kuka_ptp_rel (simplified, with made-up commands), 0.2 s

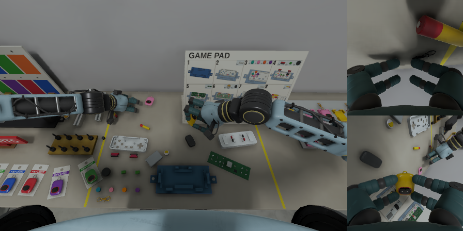R joints 45 61 -62 132 67 -49 0, 407 -56 877, 30 64 -71, 30 64 71, 22, tips 19 -19 107, 19 19 107, -19 18 107, -19 -19 107. L joints 93 56 -126 108 33 -28 -22, 556 198 791, 63 -27 -73, 40 91 1, 17, tips 19 17 109, 19 -16 109, -19 -16 110, -19 16 109. Torso joints 633. Base. Head 0 56. Camera 123 0 1321, 56 0 -83, 0 -100 0

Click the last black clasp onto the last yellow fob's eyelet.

R: PTP_REL {A1 0.10, A2 0.02, A3 0.04, A4 0.08, A5 0.06, A6 -0.09, A7 0.08}
R: GRIP(7.5)
L: PTP_REL {A1 0.08, A2 0.65, A3 0.21, A4 -0.20, A5 2.92, A6 1.76, A7 -4.84}
L: GRIP(17.2)
